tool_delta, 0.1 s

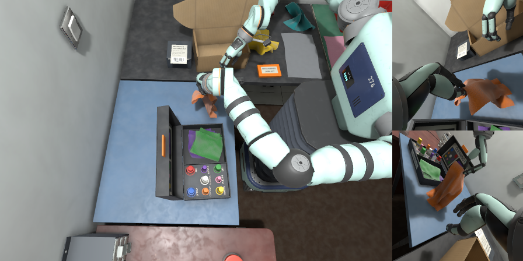R 151 709 595, -7 100 -5, -81 -9 -58, 29, tips 13 19 104, 18 60 105, 3 60 105. L 41 672 443, 0 100 0, 56 0 -83, 0, tips 11 -31 104, 18 -40 105, 4 -33 103. Base. Camera 870, 2 92 39, 100 -2 0

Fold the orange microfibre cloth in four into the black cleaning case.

R500500500500500500499t499499500m500500500 L493512507500500501501t504475489i498516492m500503498 B500500500
